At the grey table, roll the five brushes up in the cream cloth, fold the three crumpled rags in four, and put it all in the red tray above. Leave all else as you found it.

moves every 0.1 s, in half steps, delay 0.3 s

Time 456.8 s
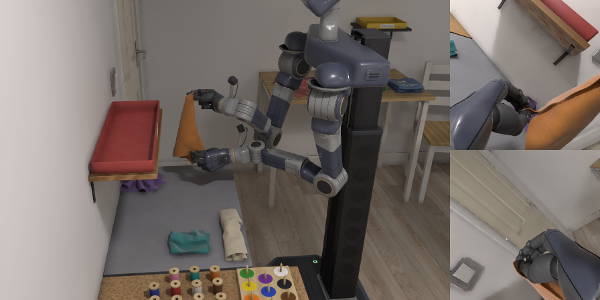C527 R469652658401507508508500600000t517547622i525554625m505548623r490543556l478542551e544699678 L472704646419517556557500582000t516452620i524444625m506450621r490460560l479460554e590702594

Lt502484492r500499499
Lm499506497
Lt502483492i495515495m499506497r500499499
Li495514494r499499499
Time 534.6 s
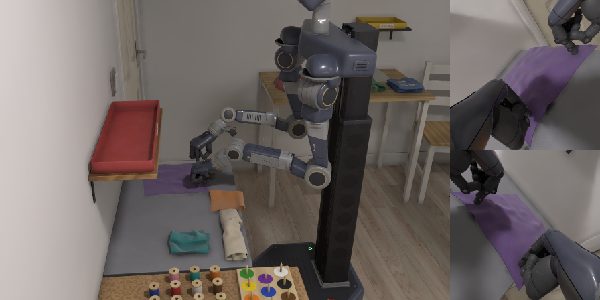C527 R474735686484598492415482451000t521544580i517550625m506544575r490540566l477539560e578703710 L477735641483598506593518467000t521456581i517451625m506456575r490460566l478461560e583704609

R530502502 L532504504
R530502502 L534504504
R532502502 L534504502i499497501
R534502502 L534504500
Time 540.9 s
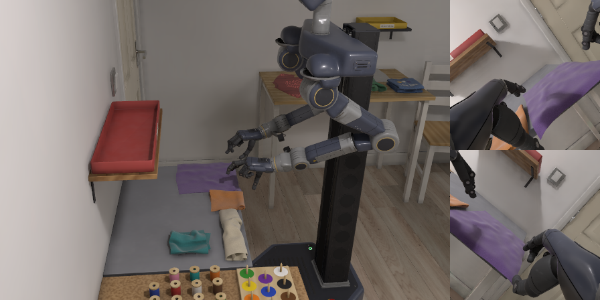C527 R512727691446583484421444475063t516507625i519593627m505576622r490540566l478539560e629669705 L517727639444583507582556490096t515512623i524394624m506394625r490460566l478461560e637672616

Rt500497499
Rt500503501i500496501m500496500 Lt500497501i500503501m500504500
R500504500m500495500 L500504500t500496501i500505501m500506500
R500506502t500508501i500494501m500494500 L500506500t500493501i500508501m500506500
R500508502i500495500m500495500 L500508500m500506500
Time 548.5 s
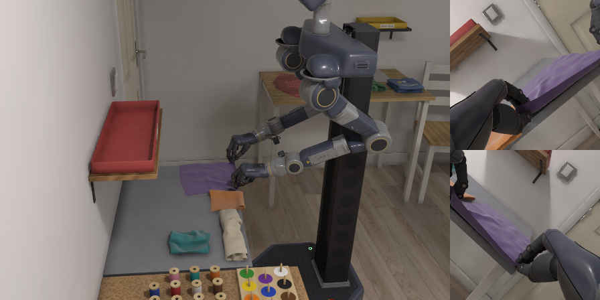C527 R508733691452586482420449468000t515541625i524548625m507550626r490543556l478542551e624676719 L513734639449586505585551492000t517454621i524443625m506446624r490457556l478458551e633676623

R482476496506490488500e484528440 L486482496500496490500e488510512
R476472496506490486500e468538446 L480478496500496488500i497511496m500507497e482516514
R470470498506492486500 L476478496498498486500
R466470498506496486500 L474478498498500484500
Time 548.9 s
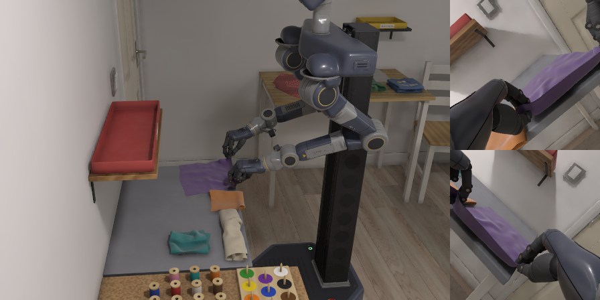C527 R504728691458589481420454461000t515542625i524548625m507550626r490543556l478542551e621679723 L511731638455589504589545492000t517454622i524443625m506446623r490457556l478458551e631676627

R464472496506500486500 L472478496500500484500t500487494
R464472494508502486500 L472480494500500486500e456540494
R464474494508502486500 L472482494500500486500e450546482
R464476496508504486500 L472484496498500484500e444546480
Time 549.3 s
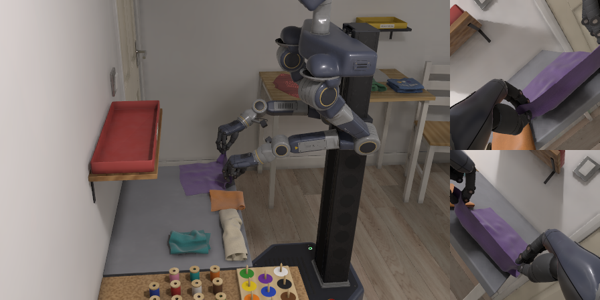C527 R498722690469594483418465456000t515542625i524548625m507550626r490543556l478542551e612688713 L506726638465594502593535494000t517454622i523443625m506447624r490457556l478458551e626681630

R462480494506504486500 L472486496498500484500e438544484
R462484494506504486500 L472488496500500484500
R462488494506504486500 L472492496500500486500
R462490494508504488500 L472494496500500486500
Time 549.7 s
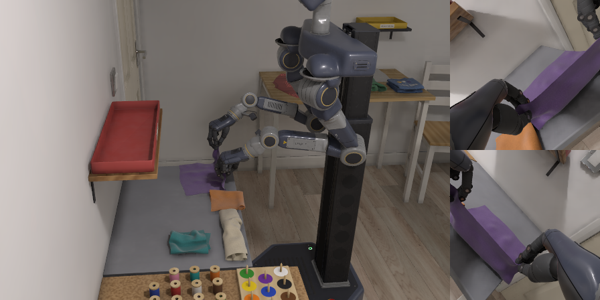C527 R490717689479597489413476456000t515542625i524548625m507550626r490543556l478542551e597697712 L500722637476597502597524493000t517454622i523443625m506447624r490457556l478458551e615690627

R462492494508504488500 L470494496500500484500
R462496494506504486500 L472496494498500484500
R464502494506504486500 L474500494498500486500
R466506496506504486500 L474504496500500486500
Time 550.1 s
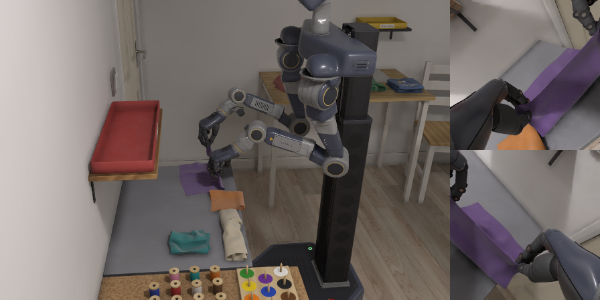C527 R481714688490599496410489458000t515542625i524549625m507550626r490543556l478542551e575704713 L493721636489599501599511493000t517454622i523443625m506447624r490457556l478458551e595701618

R466508496506504486500 L476506496500500484500
R466512496506504488500 L476508494498500484500
R468514496506504488500 L476508494498500486500
R470514496506506488500 L478508496500500486500e434488454
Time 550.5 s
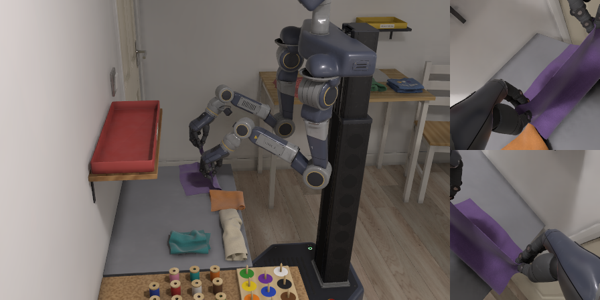C527 R473716687501600500408501461000t515542624i524549625m507550626r490543556l478542551e560704714 L487722635501600500600499494000t517454622i523443625m506447624r490457556l478458551e577704604

R474516498504504488500 L480510496500500488500e442486462
R476520498504502490500 L480510496500500488500e454486474
R480522498504504490500 L482510496500502490500e460486484
R482522498504504490500 L484512498500502490500
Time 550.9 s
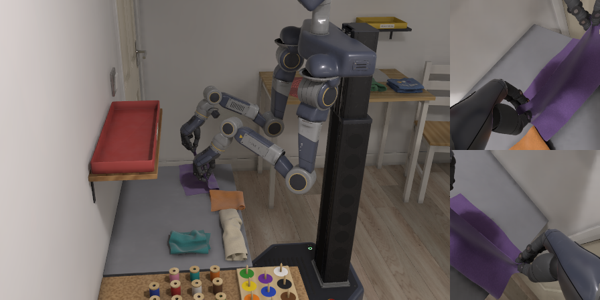C527 R467719686510599504407511464000t515543624i524549625m507550626r490543556l478542551e551703714 L483723634510599499599490494000t517454622i523443625m506447624r490457556l478458551e566702596

R482520498504502492500 L486512498500500490500
R484518500502502492500 L488512498500500490500
R488518500502502492500 L490510496500500492500
R490516500504502494500 L492510498500500492500
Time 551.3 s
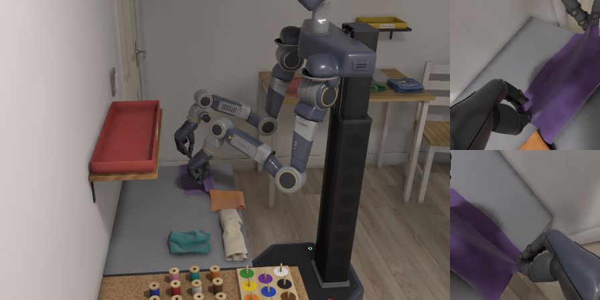C527 R462724685519598507408520467000t515543624i525549625m507550626r490543556l478542551e543700713 L478726633520598498598480493000t517454622i523443625m506447624r490457556l478458551e555699591

R492514500504502494500 L494510498500500492500
R492514500502502494500 L494510496500500494500
R494514500502502494500 L496510498500500494500
R494512500502502494500 L496510498500500494500
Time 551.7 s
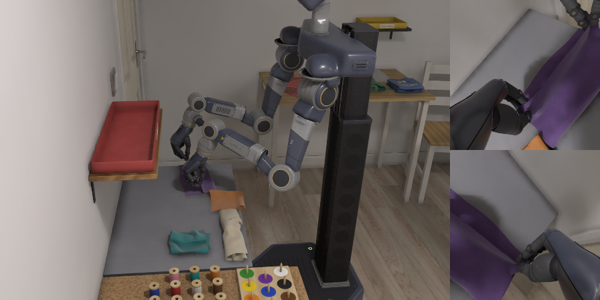C527 R460728685524597509409526469000t515543624i525550626m507550626r490543556l478542551e540699712 L476729632526597498596474494000t517454622i523443625m506446624r490457556l478458551e551697590

L498506498
R500502502
hold
hold
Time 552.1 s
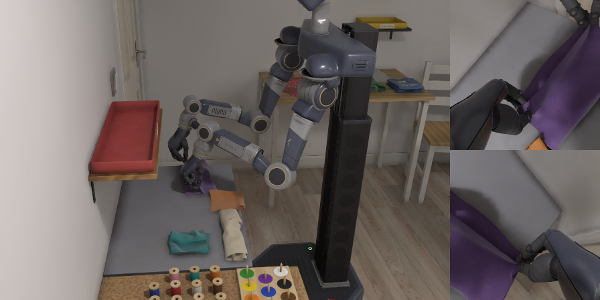C527 R458730684529595510410531471000t515543624i525550626m507550626r490543556l478542551e536698712 L475731632531595498595469494000t517454621i523443625m506446624r490457556l478458551e547696589

R496502504 L496502500
R492502504 L490504498
R490502504 L490504498
R490502504 L492502498
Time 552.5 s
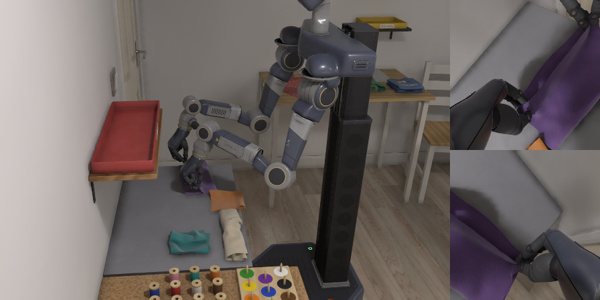C527 R458731684529595510410531471000t515543624i525550626m507550626r490543556l478542551e536697712 L475731632530595498595469494000t517454621i523443625m506446624r490457556l478458551e547695589

R494504504 L492504498
R496506504 L494506498
R496506504 L496506498
R496506504 L498506496
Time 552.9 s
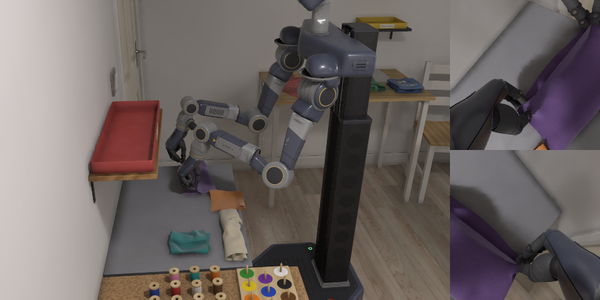C527 R456731684529595510410531471000t515543624i525550626m507550626r490543556l478542551e534697711 L472731631531595498595469494000t517454621i523443625m506446624r490457556l478458551e545695589

L500504498
hold
hold
R500500504 L498502498
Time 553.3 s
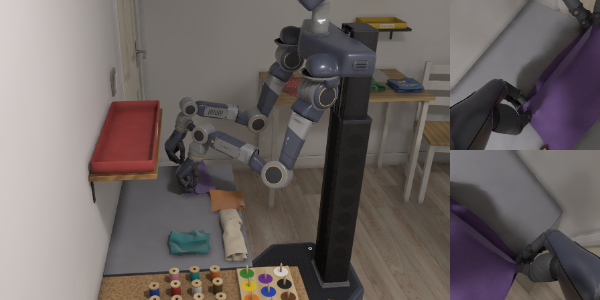C527 R455733684529595510410531471000t515543624i525550626m507550626r490543556l478542551e534696711 L471732631531595498595469494000t517454621i523443625m506446624r490457556l478458551e545694589

R498500504 L496502498
R496498506 L494500498
Rt502522491m498489494 L494500498t500488495i498511496
R498500504t502515494i497492497m498493496r500499502l500499501 L496500498t499492497i499509497m499504498r500501502l500501501
R498500502t500505498i498499499m498499498r500499504l500499503 L496500498t498503501i500503499m500499500r500501504l500501503
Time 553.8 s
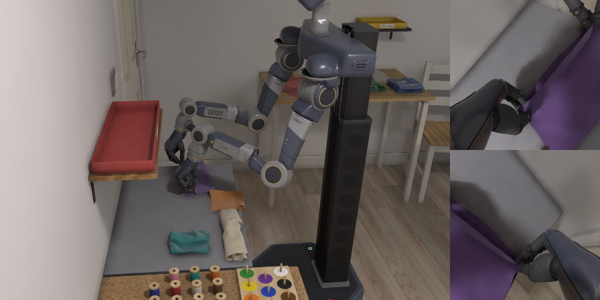C527 R454733684529595510410531471000t515543624i525550626m507550626r490543556l478542551e533696711 L470733631531595498595469494000t517454621i523443625m506446624r490457556l478458551e544694589

R496500502t499493500i500508500m499508499r500496507l501497506 Lt498510503i500499500m500495501r500502508l501503506
R496500502t500497500i499504500m500504500r500498507l501498507 L498500500t497513503i499497500m501493501r500501505l501502507
R498500500t500490500i500513500m500511500r500499505 L498500502t498513502i499495500m500493501
R498498498t500496500i500505499m499504500r500501503 L496500504t499506501i500497500m500496501r500500502
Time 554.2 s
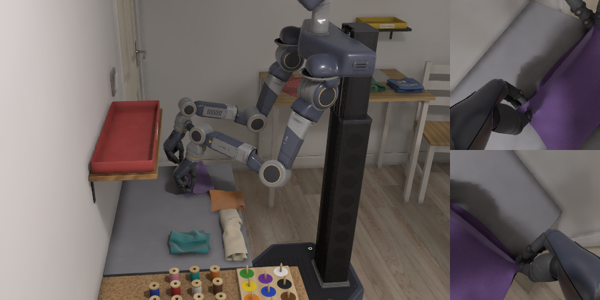C527 R453732684529595510409531471000t515542624i524550626m507550626r490542558l478541552e533696711 L469733631531595498595469494000t518455622i524442626m506446624r490458558l478459552e543693589

R498498498t500492500i500507499m500507500r500500502 L496500502t500504500i500496500m500496500
R498498498t500497500i500501499m500502500 Lr500500502l500500501
R498500498t500494500i500505500m500506500 L498498502t500504500i500496500m500496500
R496500498m500504500 L496498502t500503500i500497500r500501501
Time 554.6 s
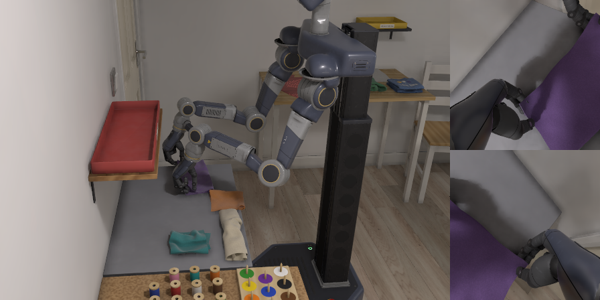C527 R452733684529595510409531471012t515534624i524561625m506560625r490540565l479539559e531695711 L467733631531595498595469494016t515469625i524439626m506438626r490459564l479461559e542693589

Lr500501501
hold
hold
hold
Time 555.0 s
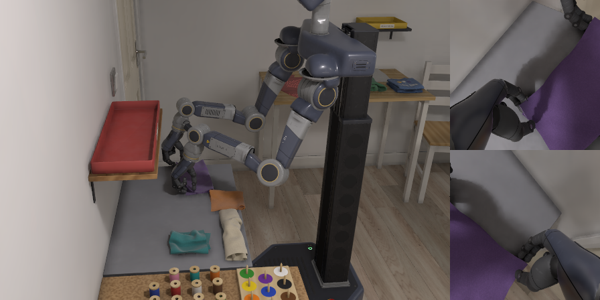C527 R451733684529595510409531471022t515529624i524565625m506566625r490540566l479539559e531695711 L467733631530595498595470494023t515472625i524435626m506434625r490459565l478461560e541693589

hold
R504498502 L504498500
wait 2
R502498500
hold
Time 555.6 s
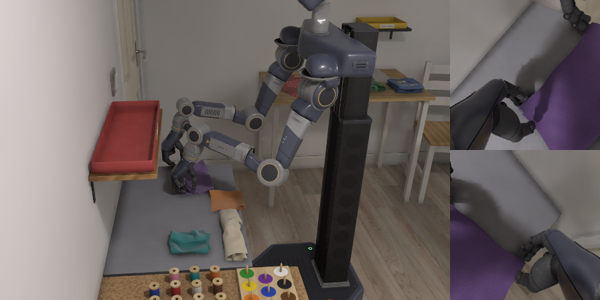C527 R451733684529595510409531471024t515528624i524566625m506566625r490540566l479539559e531695711 L467733631530595498595470494024t515473625i524434626m506433626r490460566l478461560e541693589

R502498500
R502492500 L502494500
R502484500 L502484500
R500478500 L502478500
R500476500 L500476502
R502476500500498500500 L500476500
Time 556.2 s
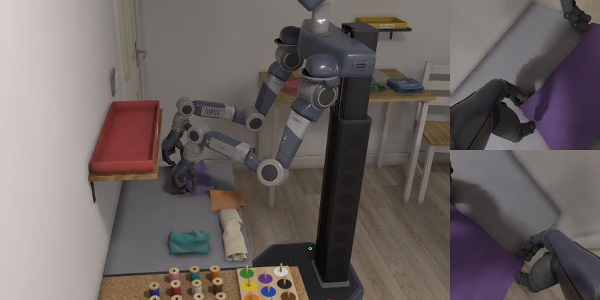C527 R451732684529595510409531471024t515528624i524566625m506566625r490540566l479539559e531695711 L467732631530595498595470494024t515473625i524434626m506433626r490460566l478461560e541693589

R504476502498494502500 L504474496
R506474506496490506500t500498500i500502500m500502500 L508474492500498504500t500501500i500499500
R510474512494484510500 L514474488500498508500
R514474516492476514500t500497500i500503500m500503500 L520472484500498512500i500499500m500499500
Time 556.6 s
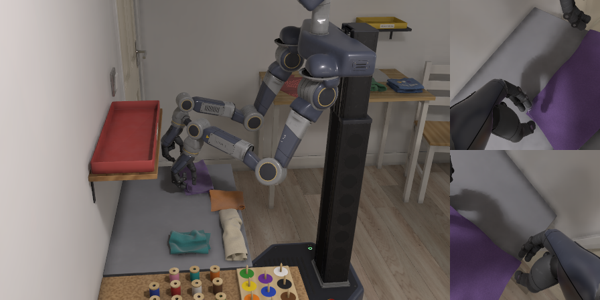C527 R451726684528595510410530469024t515528624i524566625m506566625r490540566l479539559e529694711 L467726631530595498595470494024t515473625i524434626m506433626r490460566l478461560e539692589

R516474516490472516500 L522472482500496514500t500501500e532512488
R516474518490470518500t500497500i500503500m500502500 L522472480500494514500t500502500i500499500m500498500
R516476520490470518500 L524472480500496514500
R516478520488470516500t500497500i500503500m500503500 L526472480500496514500i500498500m500498500
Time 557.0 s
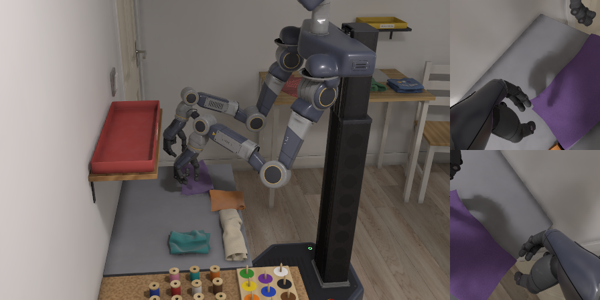C527 R453721687517598508414519453029t515525624i524569625m506569625r490540566l479539559e534697714 L470720627522598499597478496026t515474625i524433626m506433626r490460566l478461560e545694587

R516478520488470516500m500502500 L526474478500496514500
R516482520488470514500t501497500i500502500m500503500 L530476474500496514500t501502500i500498500m500498500
R516490518488470512500 L534478470500496514500
R516494518486470510500t500498500i500502500m500502500 L538480466500496514500t500502500i500498500
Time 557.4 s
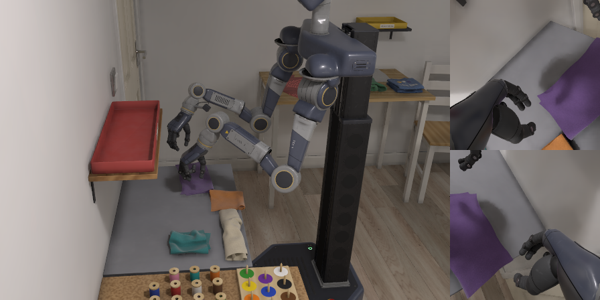C527 R456716690504600502424505435034t514522624i524572625m506572625r490540566l479539559e538698716 L474715623512599500599488499029t515475625i524431626m506431626r490460566l478461560e552697587

R518498518486472508500 L542480464498494514500m500499500
R518500518486472508500t500498500i500502500m500502500 L544482462498494512500t500502500i500498500m500498500
R518500518486470508500t500498500i500502500 L542482462500496512500
R516500518484470506500t500497500i500502500m500502500 L542482462500496512500t500502500i500498500m500498500
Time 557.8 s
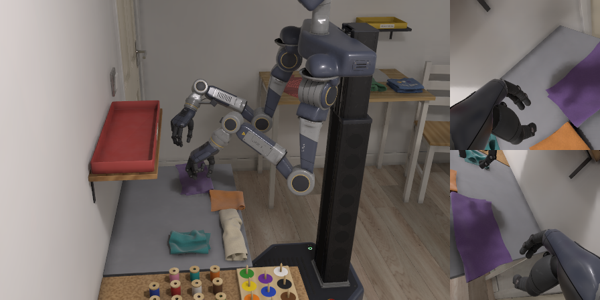C527 R458714694496600493441491420039t515520624i524574625m506574625r490540566l479539559e541699718 L481710617501600500600499502033t515477625i524429626m506429626r490460566l478461560e565701592

R516500516484472506500 L544482464498496514500i500499500
R516500518486472508500t500497500i500502500m500502500 L544484464498496514500t500502500i500498500m500498500
R516498518486472508500t500498500m500502500 L544482462498496512500
R512498512490478506500 L534486470498496510500
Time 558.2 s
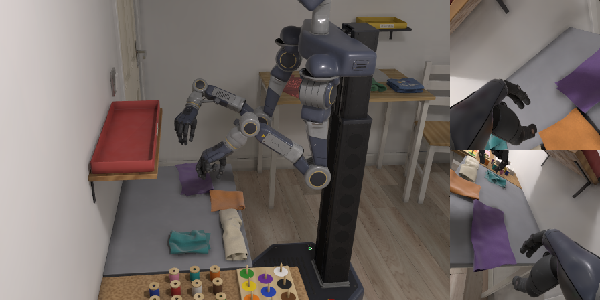C527 R462714698493597478463477410044t515517624i524576625m506577625r490540566l479539559e541699721 L491706607490599500599510506037t515479625i524427626m506427626r490460566l478461560e584703614

R506500506 L516494486
R502500500498498500500
hold
hold
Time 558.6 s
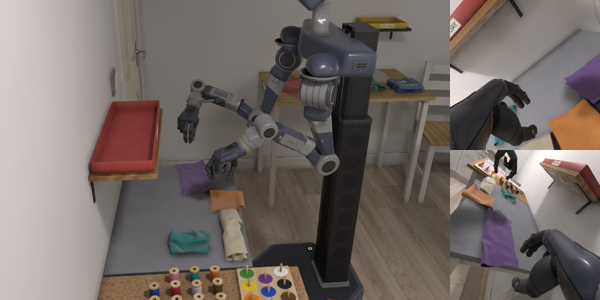C527 R464714700492595470479469407048t515515624i524578625m507578625r490540566l479539559e539698722 L497703602483598498598518509040t515480625i524425626m506425626r490460566l478461560e590700627

R502498500
R502500500500498500500t500502500m500499500
R504512494494490502500t500501500i500499500
R506526488488482502500i499500500
R508534486484480502500t501506499i499497500m500497499r500500499
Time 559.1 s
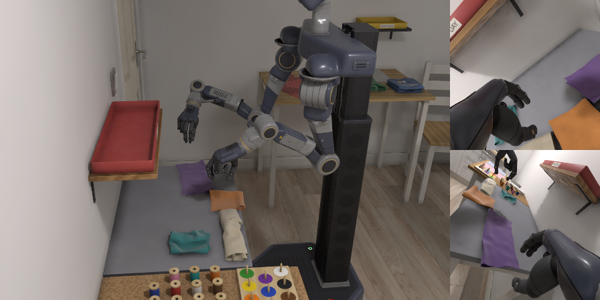C527 R464714700493595469479469408048t515515624i524578625m507578625r490540566l479539559e539698722 L497703602483598498598517509040t515480625i524425626m506425626r490460566l478461560e591700627

R508532484484480502500t500503500i500497500m500497500r500501500
R508530484484480502500t500506500m500497500r500500499
R506528486486482502500t500501500i500498500m500498500r500500501
R506528488490484500500t500505500i500497500m500497500r500500499
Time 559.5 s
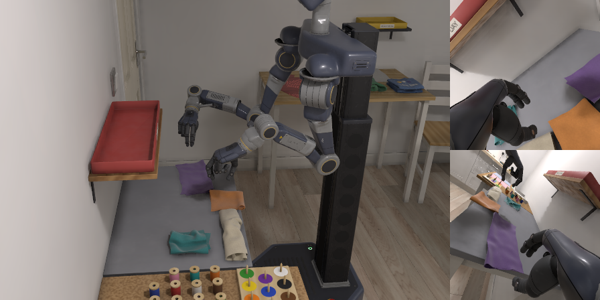C527 R466720698496591460491460409042t515519624i523576625m506576625r490540566l479539559e537697723 L497703602483598498598517509040t515480625i524425626m506425626r490460566l478461560e591700627

R504524490492488500500t500500501r500500501
R504520490494490500500t500505500i500498500m500498500r500500499
R504520490496492500500t499500500i500498500m500498500r500500501
R504520492496494500500t500500499
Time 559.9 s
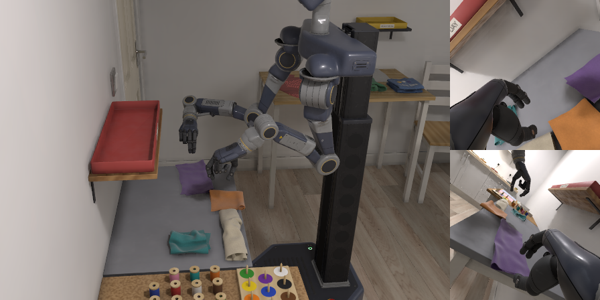C527 R467726694502587451503451413035t515523624i524573625m506573625r490540566l479539559e534696724 L497703602483598498598517509040t515480625i524425626m506425626r490460566l478461560e591700627

R504518492496494500500t500498500
Rt500499500
hold
R500498500
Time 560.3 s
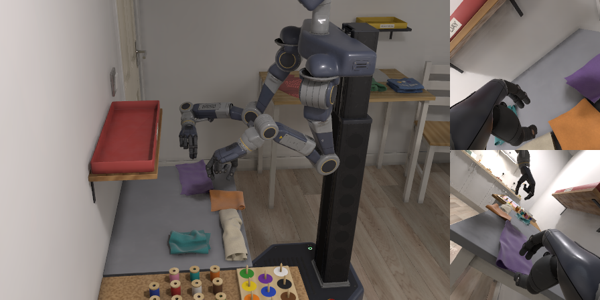C527 R467731692505585448508448415032t515524624i524570625m506571625r490540566l479539559e531694724 L497703602483598498598517509040t515480625i524425626m506425626r490460566l478461560e591700627

R502500500
hold
R502506498
R500512498
R500514498
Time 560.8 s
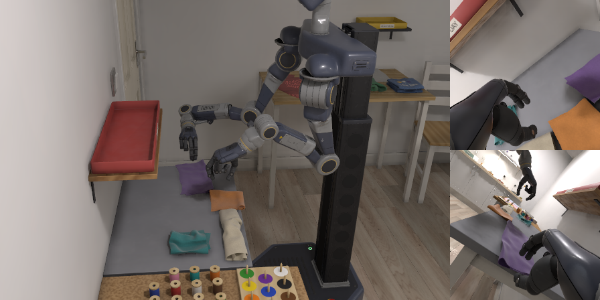C527 R467732692506585448509447416032t515523624i524570625m506570625r490540567l479539559e531694724 L497703602483598498598517509040t515480625i524425626m506425626r490460566l478461560e591700627

R502514498
R504514498
R502514498i500501500
R502508496t500505500i500498500m500498500r500500499
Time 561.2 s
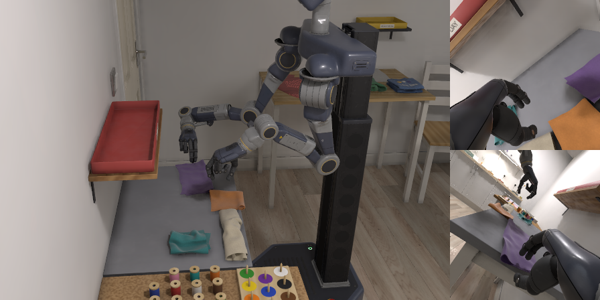C527 R467735692505585447509447416032t515523624i524570625m506570625r490540567l479539559e531694724 L497703602483598498598517509040t515480625i524425626m506425626r490460566l478461560e591700627

R502502494t500503500i500497500m500497500
R502500494t501505499m500497499
R502500494t500501500i500498500m500498500
R502500492t500503500m500499500
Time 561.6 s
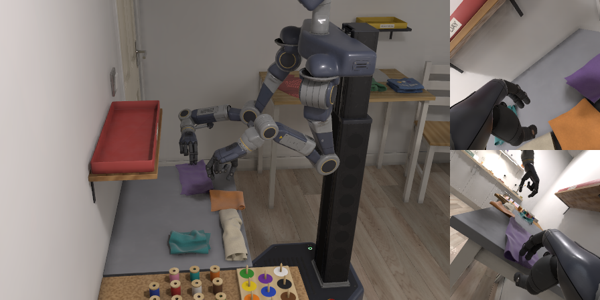C527 R467737691506585447509447416029t515525624i524570625m506569625r490540566l479539559e530694724 L497703602483598498598517509040t515480625i524425626m506425626r490460566l478461560e591700627

Rt501509498i500496499m500496499r500500497l500501498
R502498496t499500500i500499500m500500501r500500501l500500501
Rt500504499i500497500m500497500r500500499l500500499
R502496500t499498502i500499501m500498501r500500502l500500501
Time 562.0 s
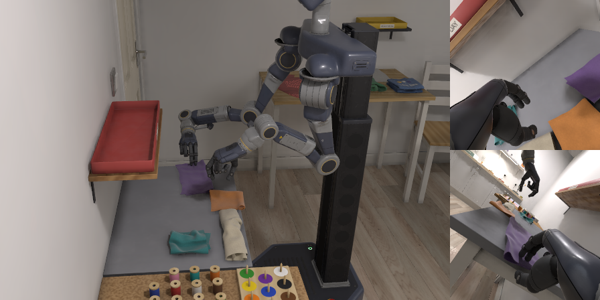C527 R467737690506585448509447415020t515531624i524566625m506566625r490540565l479539559e531694723 L497703602483598498598517509040t515480625i524425626m506425626r490460566l478461560e591700627

Rt500502500i500499500m500498499r500500501
Rt501511497i499495498m500494498r500500498l501500499
Rt502520493i499490497m499490496l501500497
R502498500r500500497
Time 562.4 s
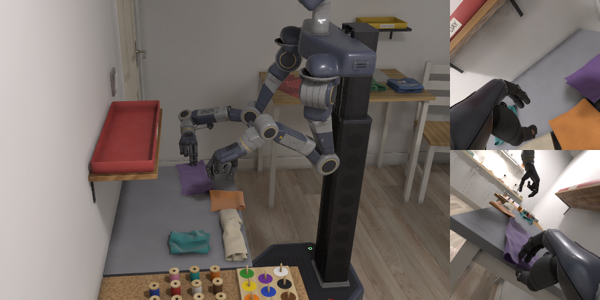C527 R467737690505585448509447415017t515532624i524564625m506564625r490540566l478539559e531694723 L497703602483598498598517509040t515480625i524425626m506425626r490460566l478461560e591700627

R502496500i499494499m500493498r500500497l501500497
Rr500500497
R502496500t501509496i499494498m500495498r500500497l500500498
R502496498t501510496m499494498r500500497l500500498
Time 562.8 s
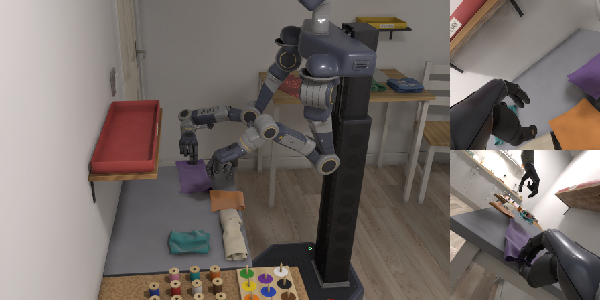C527 R467737690505585448509447416000t516544621i523558624m506557623r490540562l479539556e531694723 L497703602483598498598517509040t515480625i524425626m506425626r490460566l478461560e591700627

R502496498i499493498l500500498
R502496500r500501498l500501498
R502496500t501511496m500494498
Ri499493498r499501498
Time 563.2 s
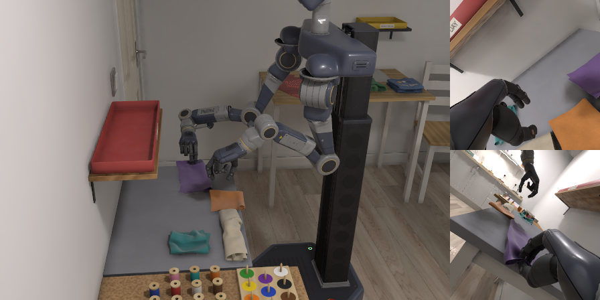C527 R468736689506585448509447415000t516544621i523557624m506556623r491540559l479539553e531694723 L497703602483599498598517509040t515480625i524425626m506425626r490460566l478461560e591700627

Rr499501499l500501499
Rt501512495i499492497m500493497
Rr500502499l500501499
hold
Ri499492497
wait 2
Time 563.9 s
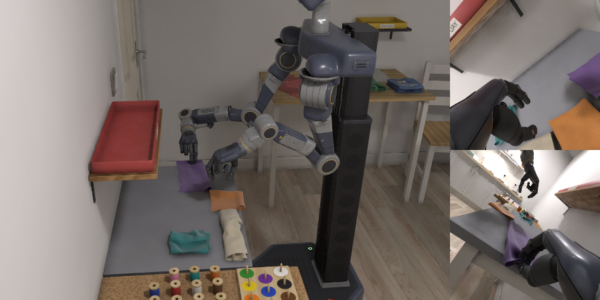C527 R468736690505585448509447416000t516544621i523557624m506555624r490543556l478541551e531694723 L497703602483598498598517509040t515480625i524425626m506425626r490460566l478461560e591700627

hold
hold
hold
hold
R502498500
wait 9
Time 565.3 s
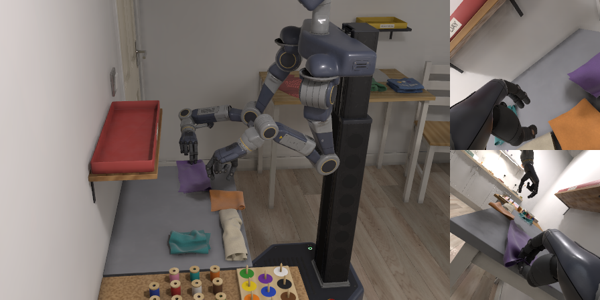C527 R468736690505585448509447415000t516544621i523557624m506555624r490543556l478541551e531694723 L497703602483598498598517509040t515480625i524425626m506425626r490460566l478461560e591700627

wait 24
R502484490504500502500
R504470482510500502500
R506466478512500500500
R506466478512500500500
